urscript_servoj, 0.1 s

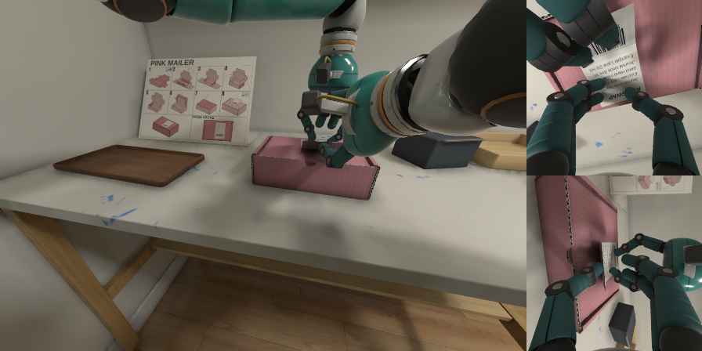R joints 61 41 -56 131 -3 -82 75, 515 -25 909, 87 28 -41, 43 0 90, 25, tips 0 -24 145, 12 18 147, -12 18 146. L joints 102 17 -57 51 -107 97 121, 591 -29 884, -1 0 -100, 36 93 0, 27, tips 0 23 145, 12 -20 146, -12 -23 146. Torso joints 426. Base. Head 12 28. Camera 191 19 988, 86 18 -47, 21 -98 0
servoj([1.0709, 0.7123, -0.9793, 2.2866, -0.0528, -1.4240, 1.3128]) # right
rq_move(205) # right
set_thumb([0.000, -0.024, 0.145]) # right
set_index([0.012, 0.018, 0.147]) # right
set_middle([-0.012, 0.018, 0.146]) # right
servoj([1.7857, 0.3001, -0.9952, 0.8853, -1.8724, 1.6985, 2.1073]) # left
rq_move(199) # left
set_thumb([0.000, 0.023, 0.145]) # left
set_index([0.012, -0.020, 0.146]) # left
set_middle([-0.012, -0.023, 0.146]) # left
set_torso([0.426])
set_base([0.000, 0.000, 0.0000])
set_head([0.2102, 0.4866])

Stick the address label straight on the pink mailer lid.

servoj([1.0695, 0.7110, -0.9786, 2.2968, -0.0510, -1.4331, 1.3125]) # right
rq_move(213) # right
set_thumb([0.000, -0.019, 0.144]) # right
set_index([0.012, 0.018, 0.146]) # right
set_middle([-0.012, 0.019, 0.146]) # right
servoj([1.7809, 0.2937, -1.0034, 0.8786, -1.8792, 1.6917, 2.1097]) # left
rq_move(186) # left
set_index([0.012, -0.034, 0.149]) # left
set_middle([-0.012, -0.022, 0.147]) # left
set_base([0.000, 0.000, -0.0001])
